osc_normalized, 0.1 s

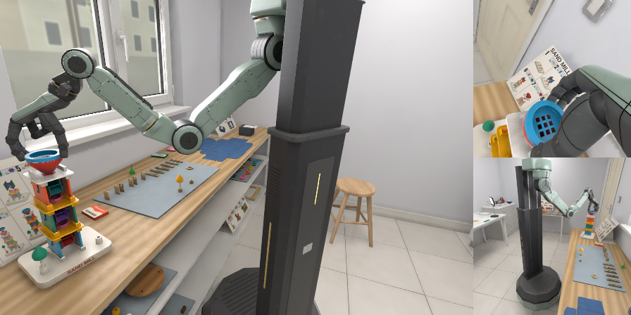R 207 683 348, -2 0 -100, 39 92 -1, 74, tips 20 6 149, 31 100 150, 8 99 150, -13 51 68. Base. Camera -619 632 595, 76 -55 -35, -57 -82 4

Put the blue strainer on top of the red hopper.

[-0.002, -0.004, 0.004, 0.000, 0.000, 0.000, -0.03, -0.002, -0.020, -0.002, -0.001, 0.009, 0.001, 0.000, 0.012, 0.004, 0.000, 0.000, 0.000, 0.000, 0.000, 0.000]
